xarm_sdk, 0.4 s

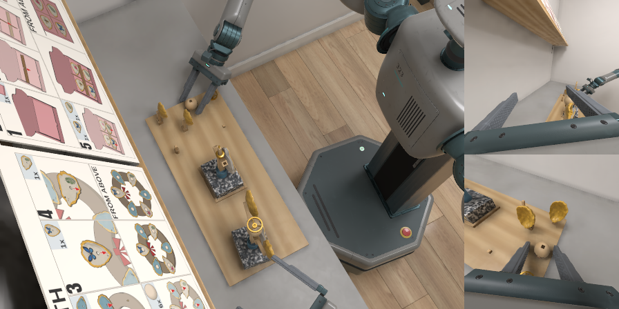R 603 -357 27, 62 32 -72, 45 -89 0, 61. L 632 284 288, 53 -85 -7, -82 -53 23, 128. Base. Camera 728 412 1404, -12 -37 -92, -94 35 -1
right.set_servo_cartesian([603.2, -356.6, 27.1, -179.9, -44.0, 26.9])
right.set_gripper_position(405)
left.set_servo_cartesian([632.5, 284.2, 288.2, 106.9, -76.0, 15.3])
left.set_gripper_position(850)
base.move(0.0, 0.0, 0.0)

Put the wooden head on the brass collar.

right.set_servo_cartesian([603.4, -357.5, 27.3, -180.0, -44.0, 26.9])
right.set_gripper_position(187)
left.set_servo_cartesian([632.7, 284.1, 288.0, 106.7, -76.0, 15.6])
base.move(0.1, 0.1, 0.0)
